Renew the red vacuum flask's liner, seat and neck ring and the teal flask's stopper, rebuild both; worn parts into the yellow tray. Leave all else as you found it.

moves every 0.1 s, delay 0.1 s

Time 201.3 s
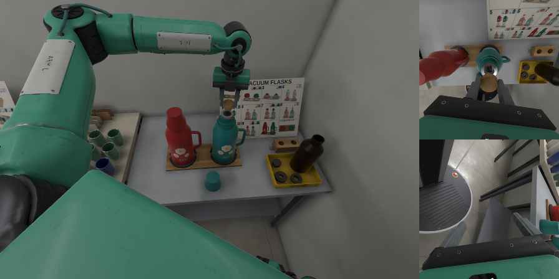C550 R535689262433568529456432558110e550644155 L522604377500600500599500486038e432541360 E527550

hold
L500502498
hold
hold
L500499499
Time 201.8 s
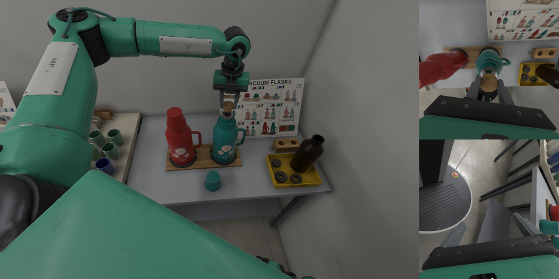C550 R535689262433568529456432558110e551644155 L523607378500600500599500486038e432542360 E527550

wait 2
L500501499
L500503499
L499504499
L499504499
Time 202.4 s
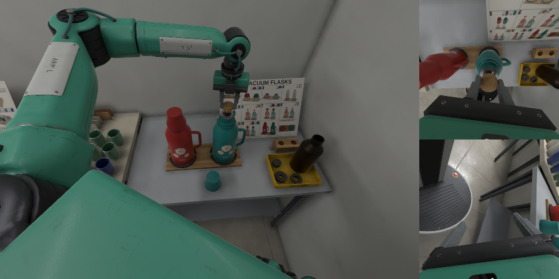C550 R535689262433568529456432558110e551644155 L523608378500600500599500486038e432543360 E527550

L499504499e501498500
L500505499e503500501
L500505499e502502501
L500505499
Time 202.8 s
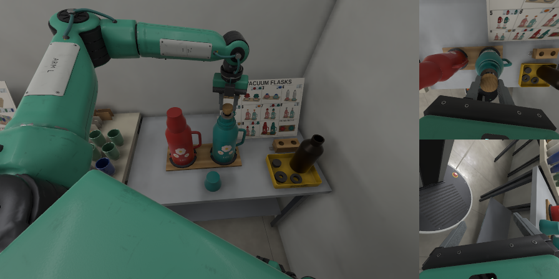C550 R535690262433568529456432558110e551644155 L522610378500600500599500486038e432543360 E527550

L500505499
L500504499
L500504498
L500504498
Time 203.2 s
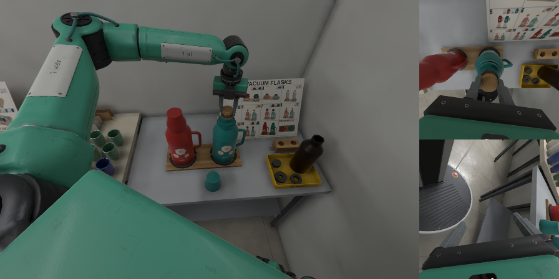C550 R535690262433568529456432558110e551644155 L522613378500600500599500486038e432545360 E527550

L500505499
L500505499
L500503499
L500499499
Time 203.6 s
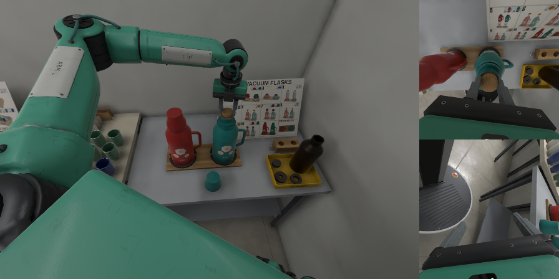C550 R535690262433568529456432558110e551644155 L522615378500600500599500486038e432546361 E527550

hold
hold
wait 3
L500499498500500500518
hold
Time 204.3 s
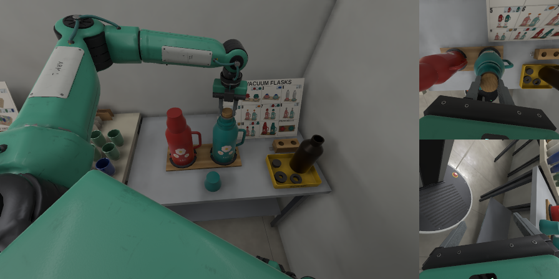C550 R535690262433568529456432558110e551644155 L522615378500600500599500486038e432546361 E527550

L500499499
hold
L500498499
L500491499
L500482498
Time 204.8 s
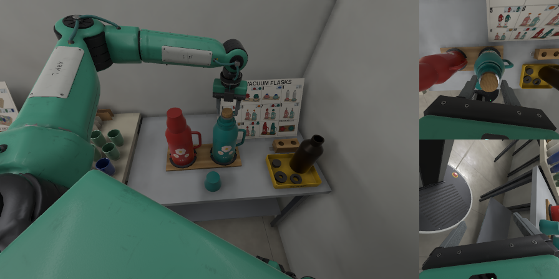C550 R535690262433568529456432558110e551644155 L522615378500600500599500486056e432546361 E527550

L499484494
L497494488500499500538
L493509479500497500500
L490522470500495500500
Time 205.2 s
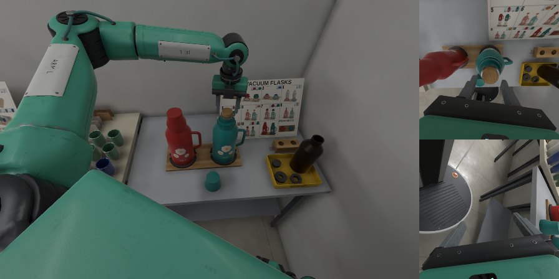C550 R535690262433568529456432558110e551644155 L521611375500600500599500487066e431544360 E527550

L487535461500492500500
L485542456500490500500
L485546455500489500500e494517500
Re500501501 L486548457500489500500
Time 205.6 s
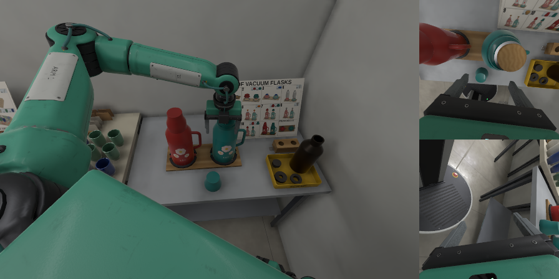C550 R535690262433568529456432558110e551644155 L516626359500600500600500499094e426549360 E527550

L487551460500489500500e499523501
Re500503501 L488556463499489500500e503529501
L491554471500490500500e507530501
L493553479500491500500e507533500
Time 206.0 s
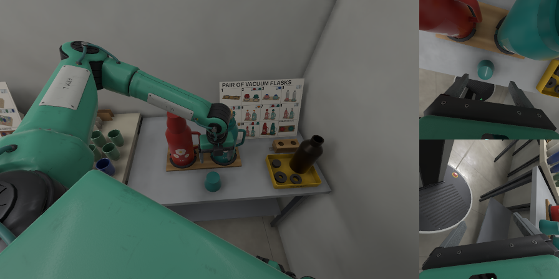C550 R535690262433568529456432558110e551644156 L511649344500600500599500515094e425559360 E527550

L496542488500494500500e507525500
L498529494500497500500e506516500
L500515498
hold
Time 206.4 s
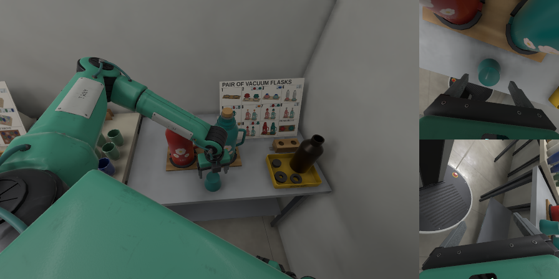C550 R535690262433568529456432558110e551644155 L509665339500600500597500523094e428569360 E527550

L500500499
hold
hold
L500511499
L500523498
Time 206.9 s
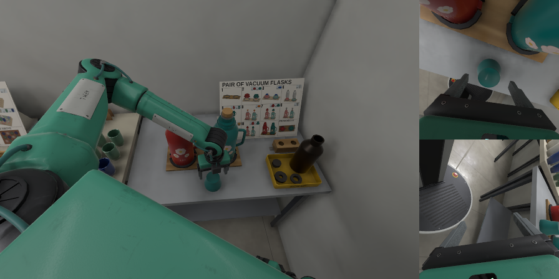C550 R535690262433568529456432558110e551644156 L509666340500600500597500523094e429570360 E527550

L499532498
L499534499e508517499
L500530499
L501522499
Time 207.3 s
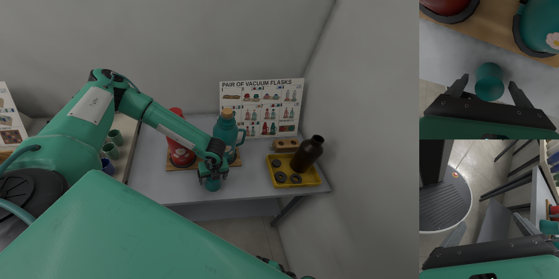C550 R535690262433568529456432558110e551644156 L509679339500600500597500523094e431577359 E527550

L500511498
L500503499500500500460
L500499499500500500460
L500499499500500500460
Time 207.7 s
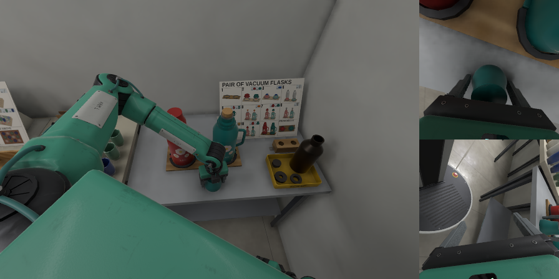C550 R535690262433568529456432558110e551644156 L509684339500600500597501523075e433580359 E527550

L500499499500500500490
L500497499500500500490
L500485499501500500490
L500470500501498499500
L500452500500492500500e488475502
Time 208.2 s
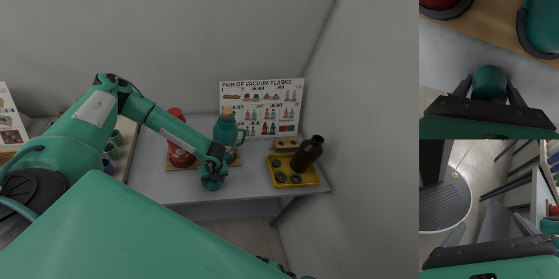C550 R535690262433568529456432558110e550644155 L509683339499600500597501523075e432579359 E527550

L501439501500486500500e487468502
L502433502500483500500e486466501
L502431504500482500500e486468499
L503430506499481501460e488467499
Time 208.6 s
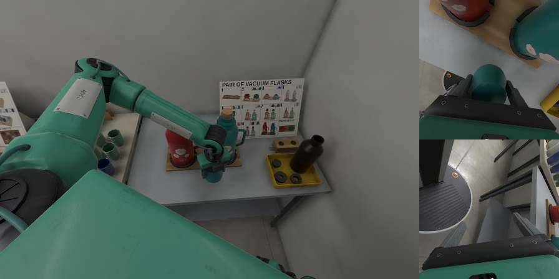C550 R535690262433568529456432558110e551644156 L509659340501600501592499539075e426567360 E527550

Re500500500 L503431508499481501490e491468498
L505431512500480501490e492468498
L507433516500480500490e496468497
L509436524500481500500
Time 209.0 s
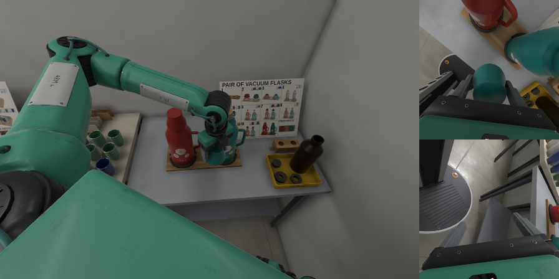C550 R535690262433568529456432558110e551644156 L510631344500600500578500563074e422554359 E527550

L511442532500481500500
L515456540500482500500
L517471547500483501500
L518485550500484501500
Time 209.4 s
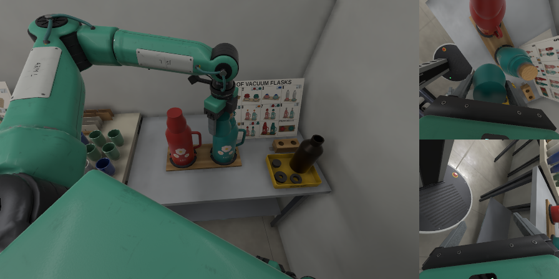C550 R536690262433568529456432558110e551644156 L515607357500600500558500581074e423544358 E527550

L517495548501486500500e521497505
L512509534501490500500
L507520519501495500500
L503530507
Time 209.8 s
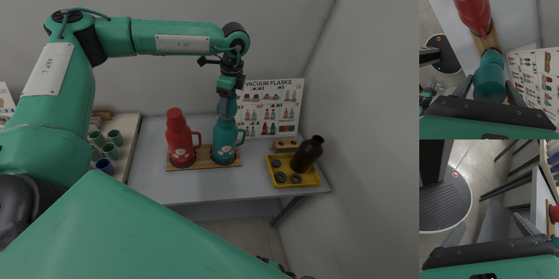C550 R535690262433568529456432558110e550644155 L521604374500600499542501591074e431543360 E527550

L500533502501500499500
L499527499
L500518498
L500509498
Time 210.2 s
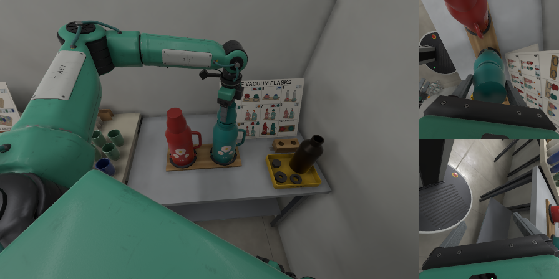C550 R535690262433568529456432558110e550644155 L522617378500600500540500592074e432549361 E527550

hold
L500499499
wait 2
L500500498
L500502498
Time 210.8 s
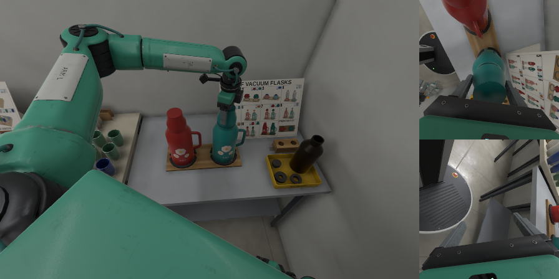C550 R535690262433568529456432558110e550644155 L522620378500600500540500592074e432550361 E527550

L500504499
L500503499
hold
hold
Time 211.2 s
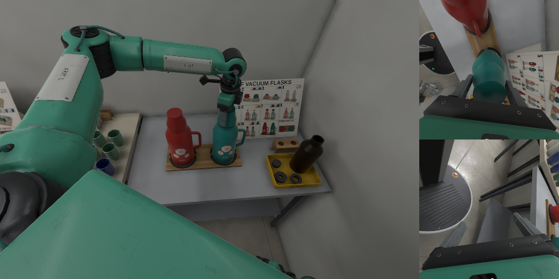C550 R535690262433568529456432558110e550644155 L523621378501600500540500592074e432551361 E527550

L500500499
hold
L500500498500502501500
L500501498500512501500
L500501499499526501500
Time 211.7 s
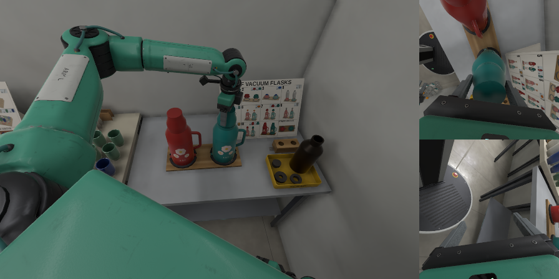C550 R535690262433568529456432558110e550644156 L523621378501600500540499592074e432551361 E527550

L500501499499540501500e501499500
L500501499499550501500
L500501498499555501500
L499501499499557501500
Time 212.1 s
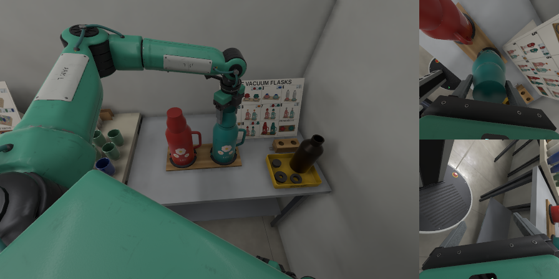C550 R535690262433568529456432558110e551644156 L523621378501600501581499559074e432550361 E527550

L499501499499557501500
L499501499500556501500e501500500
L500501499500557501500
L500501499500557501500
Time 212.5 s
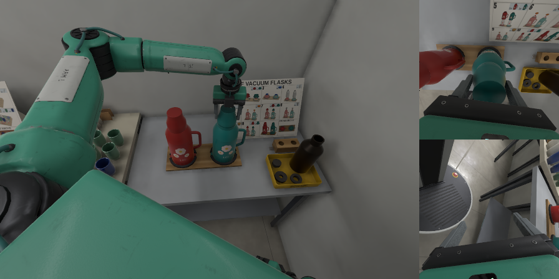C550 R535689262433568529456432558110e551644156 L523621378501600500598499482074e432551361 E527550

L500501499500556501500
L499501499500556500500e500500500
Re501497501 L500501499500558500500
L500501499500557500500
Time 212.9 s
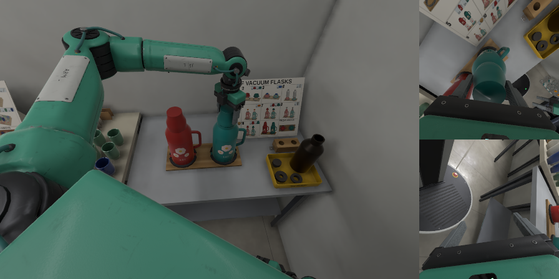C550 R535689262433568529456432558110e551644155 L523620378500600499563500422074e432552361 E527550

L500501499500557500500
L500501499500556499500
L500501499500556499500
L500501499500556500500
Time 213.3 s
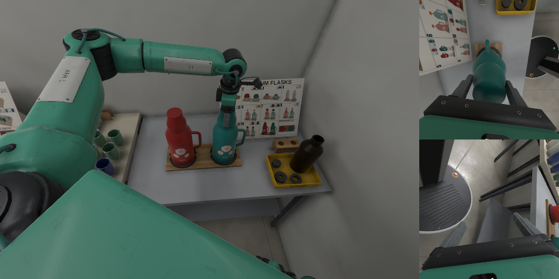C550 R535690262433568529456432558110e551644156 L522621378500600500475500403074e432553361 E527550

L501501499500557500500
L501501499500557500500e501499500
L500501499499557500500
L500501498499556500500
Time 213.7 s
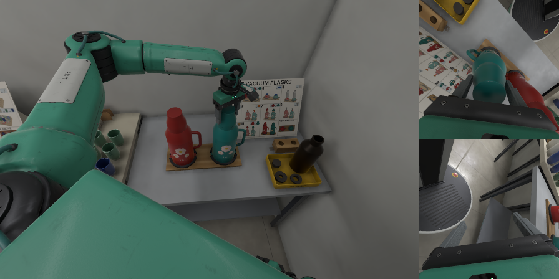C550 R535690262433568529456432558110e551644155 L522621378500600500418500443074e432553361 E527550

L500501499499557500500
L500501499500556500500
L500501498500554500500e500499500
L500501498499550500500
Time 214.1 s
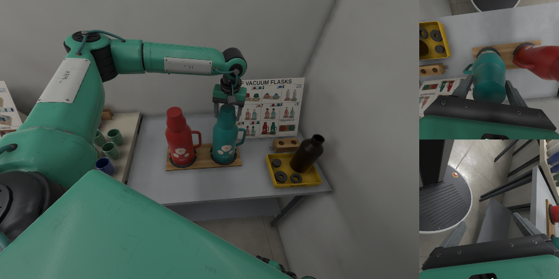C550 R535689262433568529456432558110e551644155 L522621378500600500405500531074e432554361 E527550

L500501499499539500500
L500501499499527500500
L500501498500514500500
L500501498500505500513
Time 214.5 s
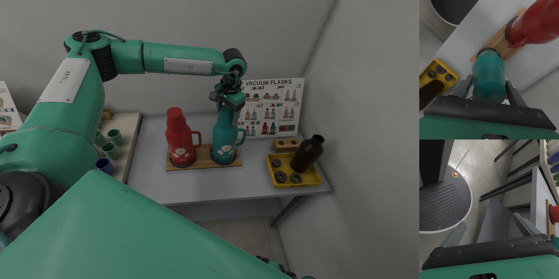C550 R535689262433568529456432558110e551644155 L522621378500600500437500578074e432554361 E527550

hold
hold
hold
L500499499500498500500
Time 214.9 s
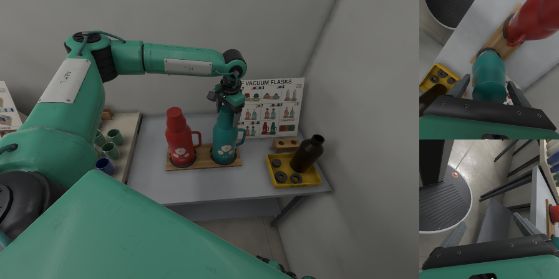C550 R535689262433568529456432558110e551644155 L522622378499600500441500580087e432554361 E527550

L500501499500489500500
L500503499500478500500
L500505499500471500500
L500505499501468500500
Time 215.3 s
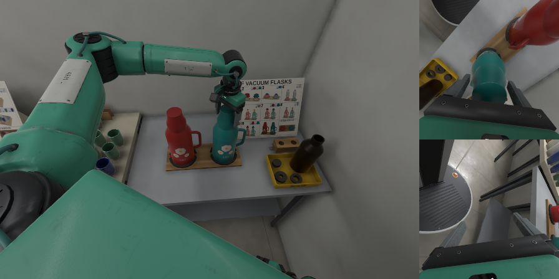C550 R535689262433568529456432558110e551644155 L522623378499600500429500570087e432555361 E527550

L500503499501468500500e500498500
L500500498500468500500
L500498499500461500500
L500499499501454500500
